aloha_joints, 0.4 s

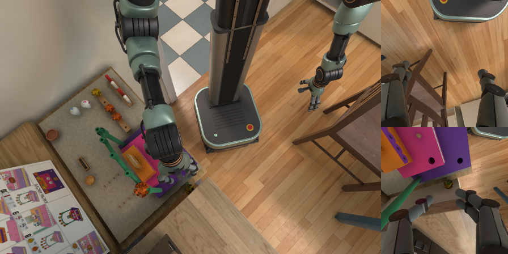R joints -10 20 102 17 -76 -98, 424 -342 930, 26 -2 -97, -21 97 -8, 42, tips 0 -30 146, 12 29 146, -12 29 147. L joints -7 6 28 -2 -24 2, 144 333 625, -4 12 -99, -100 1 4, 126, tips 0 75 145, 12 -74 147, -12 -74 147. Torso joints 930. Base. Camera 485 -273 1592, -31 0 -95, 21 98 -7
[-0.116, 0.110, 0.493, -0.036, -0.412, 0.032, 1.00, 0.000, 0.075, 0.145, 0.012, -0.074, 0.147, -0.012, -0.074, 0.147, -0.178, 0.355, 1.783, 0.305, -1.332, -1.717, 0.33, 0.000, -0.030, 0.146, 0.012, 0.029, 0.146, -0.012, 0.029, 0.147, 0.930, 0.000, 0.000, 0.000]

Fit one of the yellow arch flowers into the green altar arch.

[-0.116, 0.110, 0.492, -0.035, -0.412, 0.032, 1.00, 0.000, 0.075, 0.145, 0.012, -0.074, 0.147, -0.012, -0.074, 0.147, -0.094, 0.284, 1.598, 0.288, -1.276, -2.232, 0.33, 0.000, -0.030, 0.146, 0.012, 0.029, 0.146, -0.012, 0.029, 0.147, 0.930, 0.000, 0.000, 0.000]
